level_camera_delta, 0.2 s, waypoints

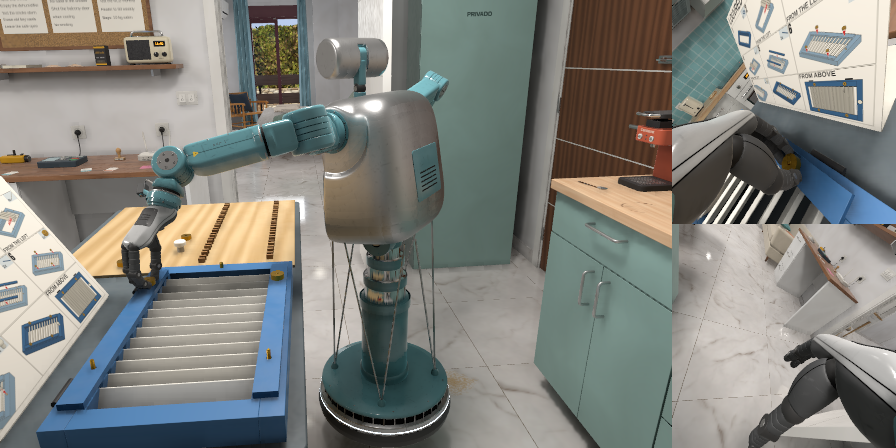R 139 545 1924, 7 100 -4, -84 8 53, 96, tips 15 -12 123, 21 106 124, 4 106 125. L -371 392 832, 0 100 0, 30 0 95, 20, tips 15 -29 124, 21 -65 126, 4 -62 126. Base. Camera 1340, -1 33 94, 100 2 0

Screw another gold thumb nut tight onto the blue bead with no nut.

R500500500500500501500 L500500500501582500484t501478494i499515496m500506497 B500500500
